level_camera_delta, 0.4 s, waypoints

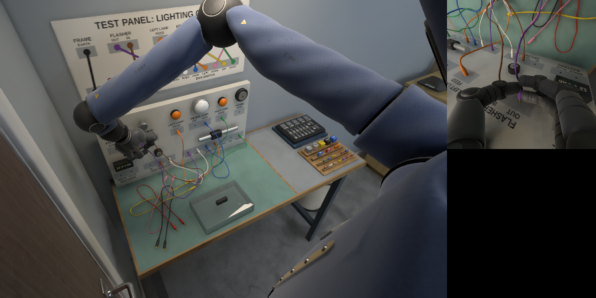R -303 709 762, 12 82 55, -79 42 -45, 0, tips 0 -13 159, 15 4 161, -15 11 161. Base. Camera 912, 2 68 74, 100 -3 0

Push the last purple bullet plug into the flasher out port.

R499501506500500500500t500514491i500489493m500489494 B500500500
